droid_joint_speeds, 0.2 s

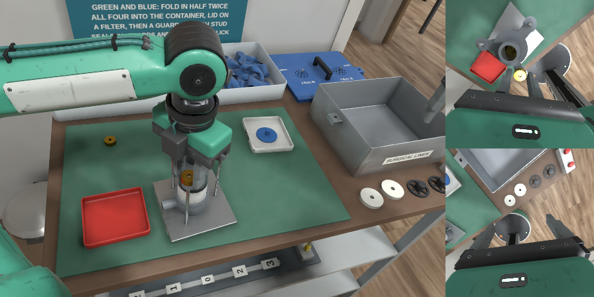R joints 107 44 -87 100 -75 103 -122, 570 -220 259, 0 0 -100, 0 -100 0, 110. L joints 98 60 -81 133 104 -99 -136, 407 241 178, -1 -1 -100, -50 -87 1, 32. Torso joints 583. Base. Camera 77 190 591, 70 1 -72, 13 -98 12

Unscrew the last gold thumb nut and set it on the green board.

[0.00, 0.00, 0.00, 0.00, 0.00, 0.00, 0.00, 0.00, -0.07, 0.01, 0.08, 0.00, -0.01, -0.02, -1.51, 0.88, 0.000, 0.000, 0.000, 0.00]
